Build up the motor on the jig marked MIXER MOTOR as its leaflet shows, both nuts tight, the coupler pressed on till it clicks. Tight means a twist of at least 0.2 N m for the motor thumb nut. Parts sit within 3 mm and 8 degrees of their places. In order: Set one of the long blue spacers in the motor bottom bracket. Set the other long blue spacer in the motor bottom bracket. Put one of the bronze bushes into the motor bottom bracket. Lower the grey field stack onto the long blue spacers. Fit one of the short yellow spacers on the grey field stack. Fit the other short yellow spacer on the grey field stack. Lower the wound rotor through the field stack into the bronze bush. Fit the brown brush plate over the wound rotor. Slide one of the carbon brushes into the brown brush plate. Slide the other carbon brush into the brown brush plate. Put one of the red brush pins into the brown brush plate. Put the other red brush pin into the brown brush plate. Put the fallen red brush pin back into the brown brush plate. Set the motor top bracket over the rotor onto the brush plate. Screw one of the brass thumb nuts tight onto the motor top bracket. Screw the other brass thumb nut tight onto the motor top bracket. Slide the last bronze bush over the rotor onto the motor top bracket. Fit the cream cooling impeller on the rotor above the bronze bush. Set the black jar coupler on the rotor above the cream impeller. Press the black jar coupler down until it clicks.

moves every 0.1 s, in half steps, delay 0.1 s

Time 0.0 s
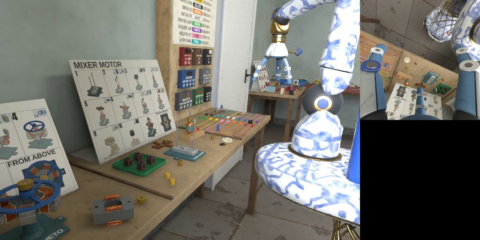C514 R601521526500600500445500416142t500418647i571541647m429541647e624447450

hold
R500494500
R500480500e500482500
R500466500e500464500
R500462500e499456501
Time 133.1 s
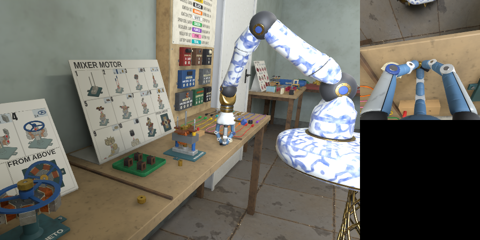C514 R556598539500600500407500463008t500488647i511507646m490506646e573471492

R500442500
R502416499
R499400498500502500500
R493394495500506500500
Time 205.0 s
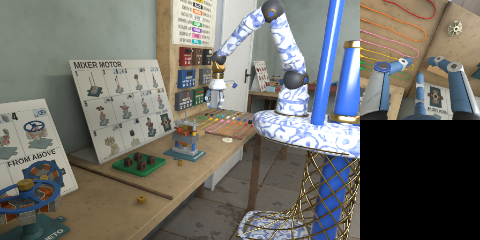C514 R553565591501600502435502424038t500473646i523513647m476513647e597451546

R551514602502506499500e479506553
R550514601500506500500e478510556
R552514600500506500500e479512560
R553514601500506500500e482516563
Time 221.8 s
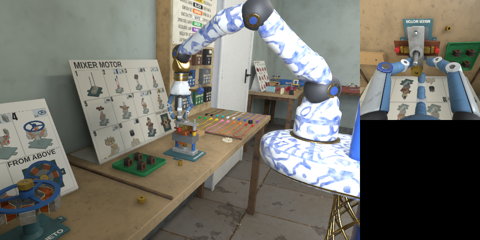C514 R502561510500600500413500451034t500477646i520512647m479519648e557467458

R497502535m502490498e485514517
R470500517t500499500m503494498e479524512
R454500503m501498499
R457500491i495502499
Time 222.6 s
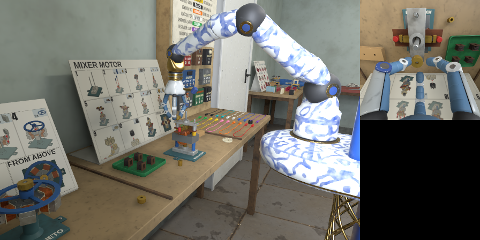C514 R497561511500600501413501451034t500472648i520512646m480512646e553471461

R529500485t500506499
R531500519i501500500
R528500539t500501500
R514500543t500499500m500496500e492506519
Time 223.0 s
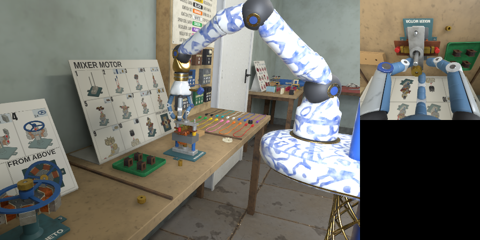C514 R502561510500600500413500451034t500477647i520512646m479520647e557466458

R497500535m503492499e484516515
R471500518m503492499
R454500503m501497500
R458500492i495502500m499499500
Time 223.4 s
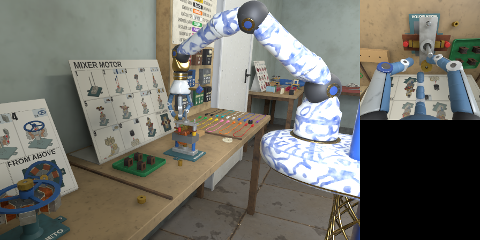C514 R500561515501600500413500451035t500476647i528509647m480512647e555469462

R475502482i492501499
R501500466i494501499
R521500455i498501500
R527500463
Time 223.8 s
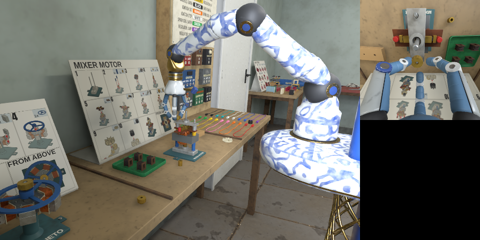C514 R497561511500600501413501451034t500472648i520512647m479512647e553471461

R527500486t500506499i501500500
R531500519t500503499
R528500539t500501500e501496514
R515500542t500499500m500496500
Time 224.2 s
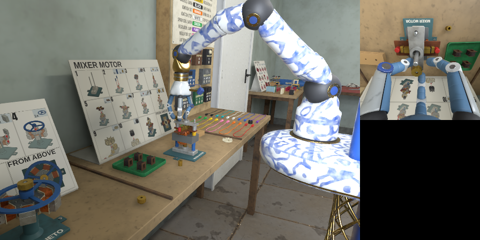C514 R502561510500600500413500451034t500477646i521512647m479519647e557466458

R497500535m502490499
R471500518m503493498
R454500503m501498499
R457500491i495502499
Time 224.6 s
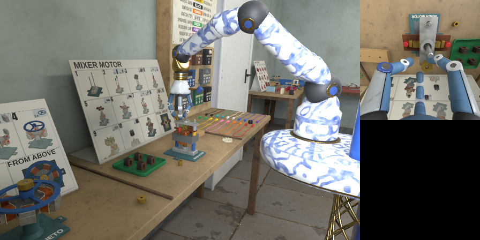C514 R500561515501600500413500451035t500476647i528509647m479511647e555469462

R475502482i492501498
R501500466i494500499
R521498455i498500500
R527500463t500504499i500501500e522480470
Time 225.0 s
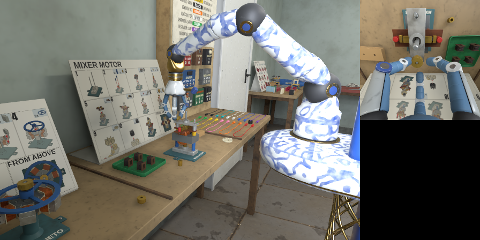C514 R497561511500600501413501451034t500471648i520512646m479512646e553471461

R528500487e516484485
R531500519t500503499i501500500e509488505
R528498539e504492517
R515500542t500499500m500496500
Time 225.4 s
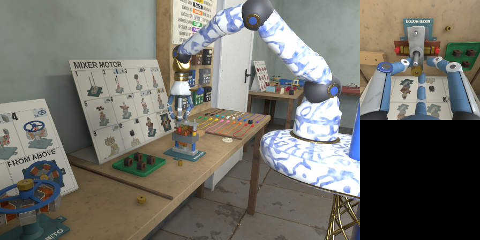C514 R502561510500600500413500451035t500477646i521512646m479520647e557467457

R497502535t500499500m503492499
R471500518m503492498
R454500503m501497499
R457500491i496502500m500499500
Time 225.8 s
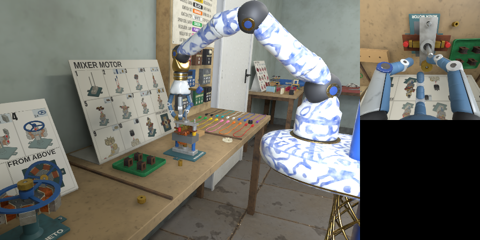C514 R500561515501600500413500451035t500476646i527509647m480512646e555469462

R475502482i492501499
R501500466i494501499
R521498455i498501499
R527500463t500504499i499501500
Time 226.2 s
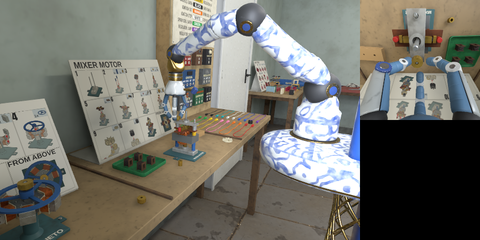C514 R497561511500600501413501451035t500471648i521512647m479512647e553471461

R528500487t500506499e516484485
R532500521e508490501
R528498539t500501500e502494516
R514500543t500499500m500496499
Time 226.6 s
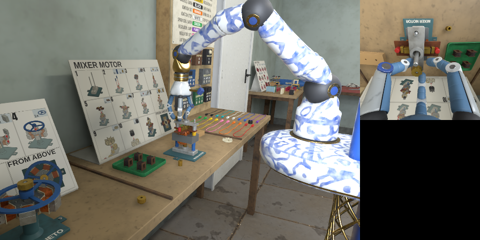C514 R502561509500600500413500451033t500477646i520512647m480517647e557467457

R497502535m501489498
R471500515m503492498
R454500503m501497500
R457500491i496502499m500500501
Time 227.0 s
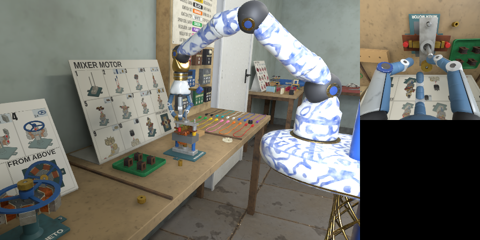C514 R500561515501600500413500451034t500476646i527509648m479511646e555469462

R475502482i493501498
R501500466i494500498m500501500
R520498458i498500500
R527498463
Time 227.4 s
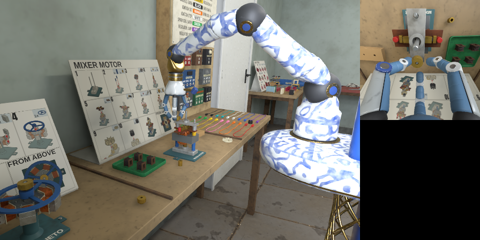C514 R497561511500600501413501451034t500472648i520512646m479512647e553471461

R529500485t500506499i501500501e516484482
R531500519t500503499
R527500540t500501500
R517500543t500499500m500496500
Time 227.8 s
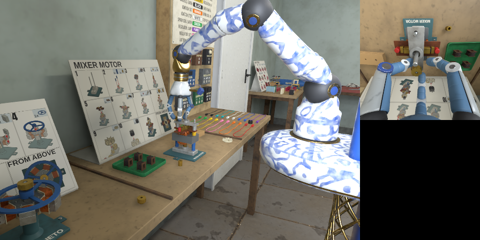C514 R502561509500600500413500451032t500477646i521512647m480517647e557467457

R499502534m501489499
R470500517t500499500m503492498
R454500506m501497499
R463500502i496502499m500501500
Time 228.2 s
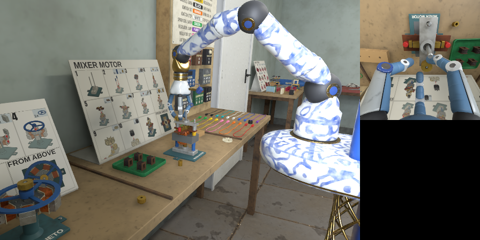C514 R500561515501600500413501451034t500476646i527508648m479511646e555469462

Ri491503498
Ri491501497
Ri492499497
Ri494498498
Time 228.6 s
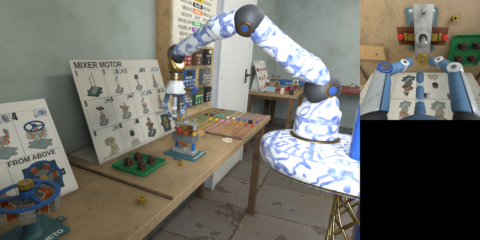C514 R497561516500600500413500451033t500476646i522514647m479512647e553471463

hold
Ri496497499
R500498503
Ri498496499
hold
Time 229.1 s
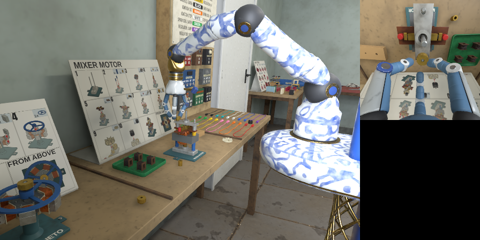C514 R497561516500600500413500451032t500476646i519514646m479512647e553471463

Ri498496499
Ri499495499
R499500496i499495500
R493500485
R498500471
R512498457i501499500e512488467
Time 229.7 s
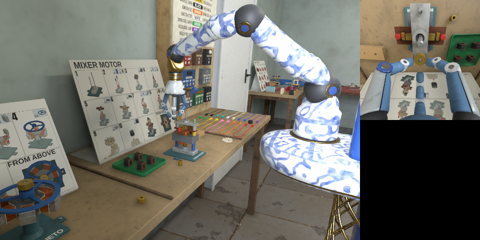C514 R496561514500600500413500451030t500476646i519511646m479512647e553471462

R526498459i502502500
R529500472t500505499
R529500505t500505499i502502500
R529500533t500501500
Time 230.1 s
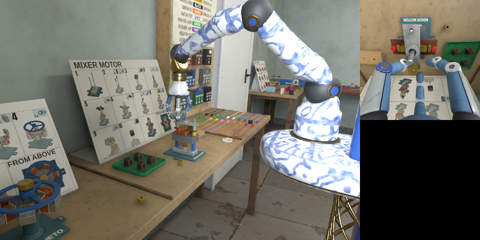C514 R501561508500600501413500451031t500476647i520511646m479512647e556468457

R521500542m500497500
R508502539m500491499
R484502525m504492498
R458500511m502496499
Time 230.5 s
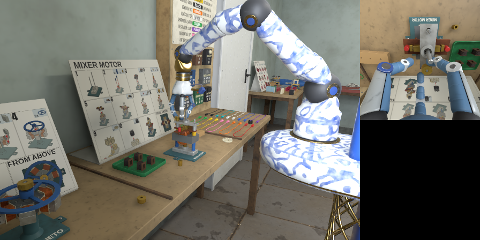C514 R504561515500600500413500451032t500476647i521511646m479513647e557467461

R453500496i498502500m500499500
R464500488i492505500m499500500
R487500474i491501499e498504478
R512498457i496500499
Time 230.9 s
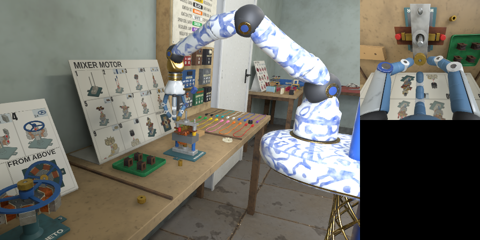C514 R496561514501600500413501451032t500476647i522512647m479511646e553471463

R526500459i499500500
R528500475i501500500
R528500503t500505498
R531500532t500501499
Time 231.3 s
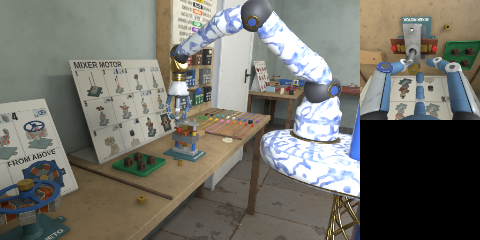C514 R501561508500600500413500451032t500476647i520512647m479512646e556468457

R524500542
R508500539
R484500525m504492499
R459500510m502497500
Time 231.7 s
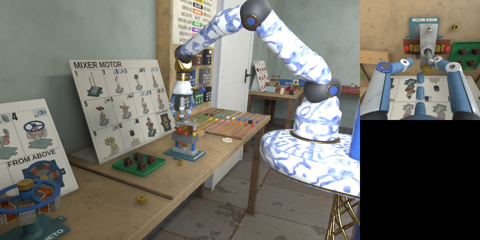C514 R504561515500600500413500451033t500476646i521512647m478513647e557467461

R453500496i498502500m501499500
R463500486i493505499e484520493
R487502474i492501499e498506478
R512500457i496500499
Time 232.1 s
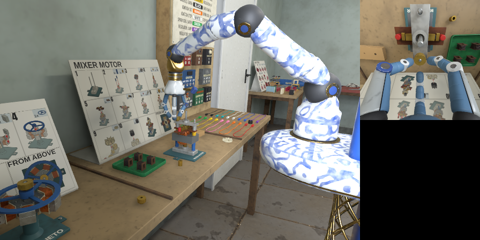C514 R496561514501600500413501451033t500476646i522512647m480512647e553472462

R526500459t500502500i499500500
R528498475
R528498503t500505499
R531500532t500501500
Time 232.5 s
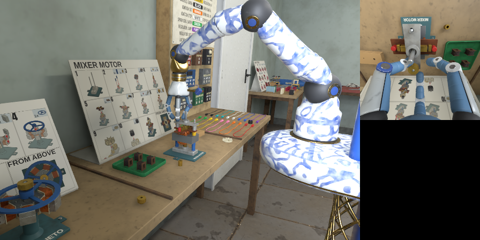C514 R501561508500600500413500451032t500476647i520512646m479512647e556468457

R524500542
R510500541m501494499
R487500528m502490498
R458500511m501495499
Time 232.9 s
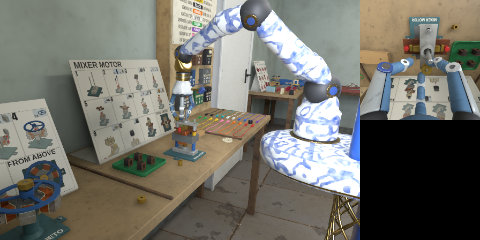C514 R504561515500600500413500451033t500476647i521512647m479515647e557467461

R452500495m499497500
R463502486i494503499e484520493
R484502474i490504499
R510500458i495502499
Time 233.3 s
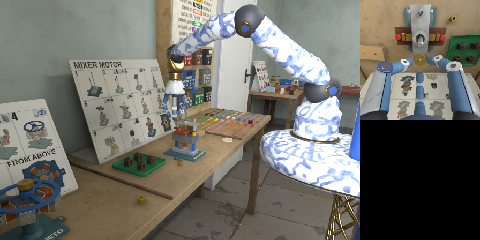C514 R496561514501600500413501451033t500476647i523511647m479511646e553472462

R527498458i498502500m500501500
R533500468i500501500
R531498501t500505498
R531500532t500501499
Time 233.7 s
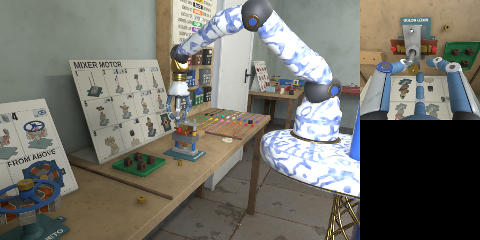C514 R500561507500600501413500451032t500475647i520512646m479512646e556468457

R524500543t500499500m500497500
R506500543
R485500535m496484500e480522516
R461500516m500489499e473532511
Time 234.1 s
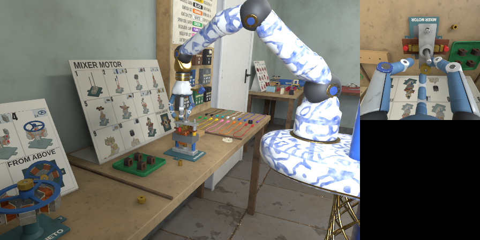C514 R503561515500600500413500451034t500476646i522512647m479516647e557467461

R453500496m501498499
R462500484i491504499m501501500
R486500473i489502498
R512500457i496500499
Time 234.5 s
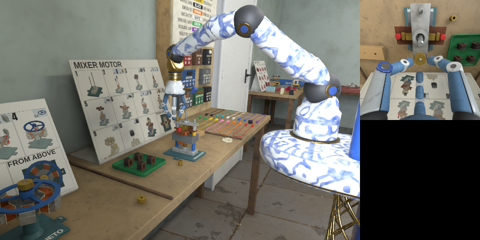C514 R496561514501600500413501451032t500476646i522512647m480511646e552472462

R527500458i499500500
R532500469i501500500
R531498503t500505499
R531500532t500501500
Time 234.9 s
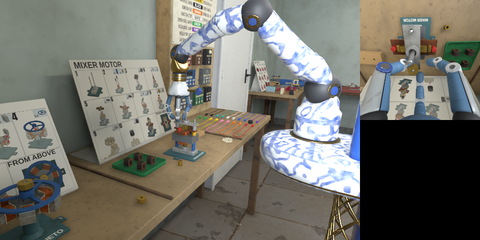C514 R501561508500600501413500451031t500476646i520512646m480512647e556468457

R517500535e496502514
R491502520e483518508
R477504510502482499500m496486499e485518510
R484502502500448500500m498489499e497502515
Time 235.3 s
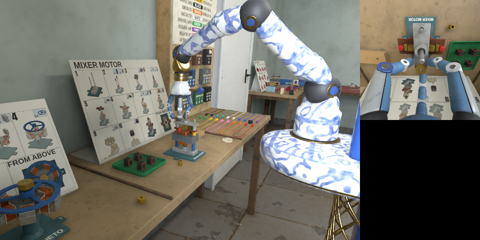C514 R501561512500600500414500449033t500476646i520512646m480516647e556468459

R496500498500424500500m500497499e507490518
R500498500500416500500m500501500
R500498500500434500500
R500498500500468500500
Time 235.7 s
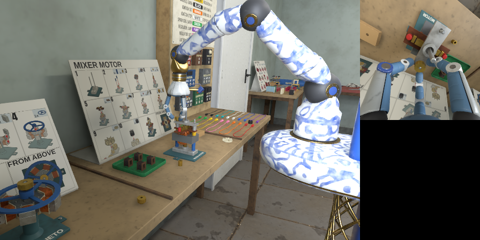C514 R500561512500600500451500413031t500476646i520512646m479511646e557467463

hold
R500500500
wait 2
Rt500503500i498499500m502499500
Rt500505500i496497500m504498500
hold
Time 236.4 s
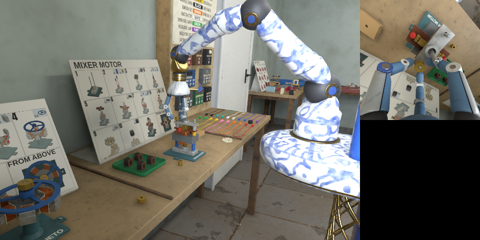C514 R500562512500600500458500409031t500477647i520512646m479512646e557466464

Rt500505500i496497500m504498500
Rt500505500i496498500m504498500
Rt500503500i496498500m504498500
Rt500504498i495497498m505497498
Rt500511494i486492492m514492492
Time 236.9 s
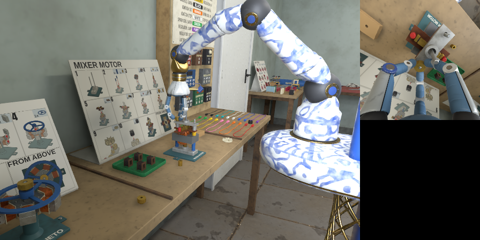C514 R500561512500600500458500409021t500482647i516509647m483510647e557466464

Rt500518490i478487485m522487485
Rt500520489i476486484m524486484
R500498500500504500500i477486484
R500498500500522500500i478486485m522486485
R500498500500544500500
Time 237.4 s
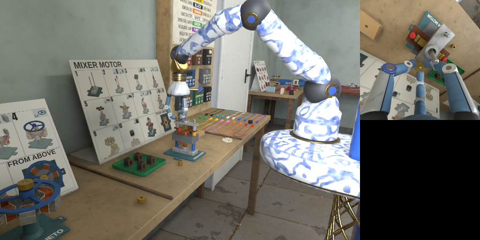C514 R500562512500600500458500409018t500484646i514509646m485509646e557466464

R500498500500554500500e492510483
R503498500500556500500m520484486
R502498499500558500500i475489485m518482486
R502498499500558500500
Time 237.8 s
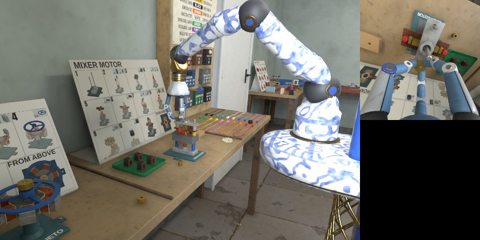C514 R500562512500600500429500430018t500484646i516506646m488512645e556468462

R502498499500558500500
R502498499500556500500i474491484m517480486e493510482
R502498499498542501500
R503498498500528500500
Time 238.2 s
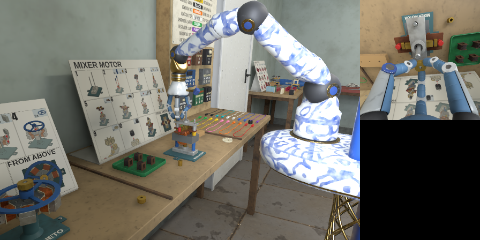C514 R500562512501600500408501461018t500484646i517506646m488512645e554470459

R503498498500522500500i472493484m516479486
R502498496500520500500
R500498497500520500500
R500498497500520500500
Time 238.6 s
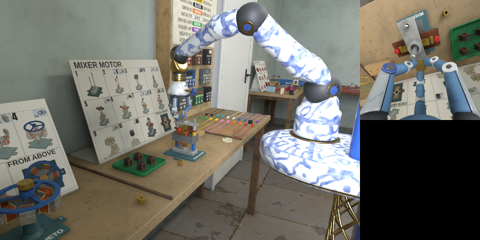C514 R500562513501600500402501480017t500484646i518506646m487509645e553471458

R500498497501520502500t501518490i471492483m518485487
R500498497500520503500
R500498497498520501500
R500498497500520500500e495510491
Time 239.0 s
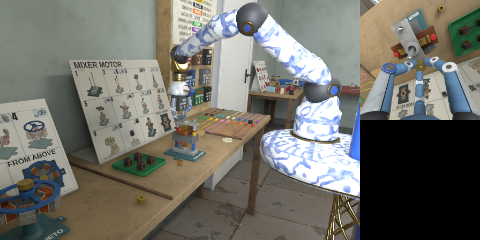C514 R500562513500600500400500496017t500484646i517507646m486506645e553471457

R499498496500520500500
R499498496500518500500t501518490i470494483m518485487
R500500500500496500500
hold
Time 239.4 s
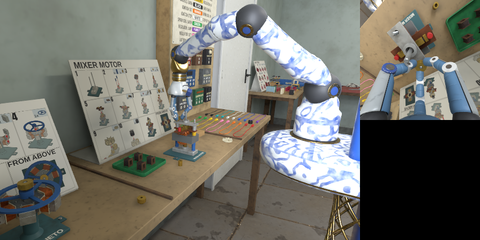C514 R500562513500600500400500508017t500484646i517506646m486508645e553473456

hold
Rt501518490i469495483m517484487
hold
Rt501514493i477493487m514489491
Rt500505498i491499497m505496498
Rt500499500i501500500m499500500
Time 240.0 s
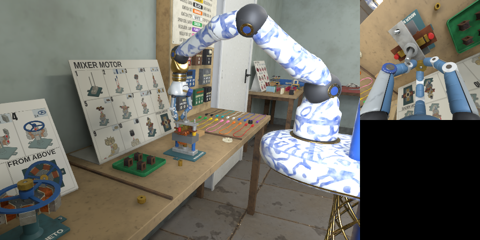C514 R500562513500600500400500504017t500484646i518506646m486508645e553472456

Rt500499500m499500500
Rt500498500i501501500m498500500
Rt500498500i501502500m498500500
Rm498501500
Rt500498499m498501499
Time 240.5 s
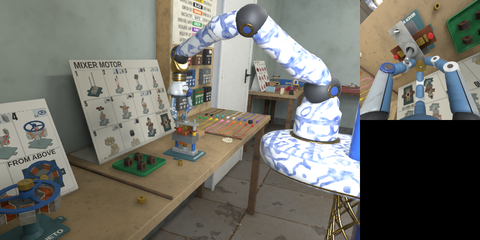C514 R500562512500600500400500504024t500481646i520507647m484509646e553472456

Rm499501500
Rt500498500i500502500m499501500
Ri499503500m499501501
Rm498501501
Rt500499501
Ri500501500
hold
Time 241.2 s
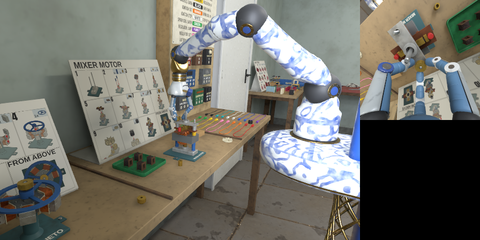C514 R500562513500600500400500504027t500478646i519510647m482511646e553472456

hold
R499498498
R498498497
R498498497
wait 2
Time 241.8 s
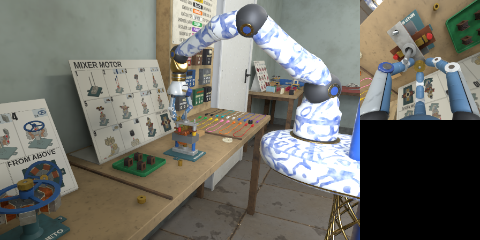C514 R500561512500600500400500504029t500478647i520511647m481511646e553472456

hold
R500500500500468500500
R500500500500436500500
R501498502500422500500e510486515
R500498500500420500500
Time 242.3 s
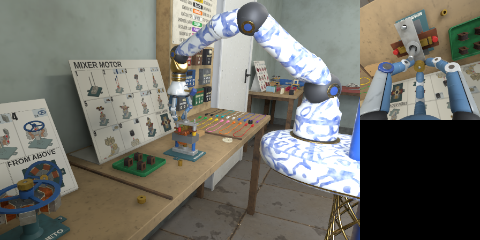C514 R500562512500600500403500475029t500478647i520511647m481511646e554471458

R500500500500420500500
R500500500500420500500
R501500502502420499500e507490515
R500498500502426499500
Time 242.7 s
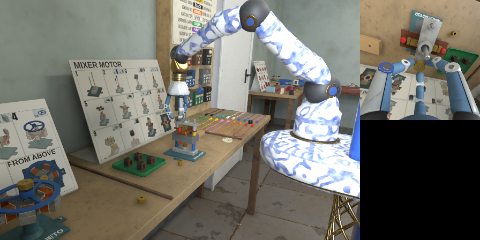C514 R500562512500600500434500425029t500478647i520511647m481511646e556468462

R500498500500454500500
R500500500500482500500
R500500500
hold
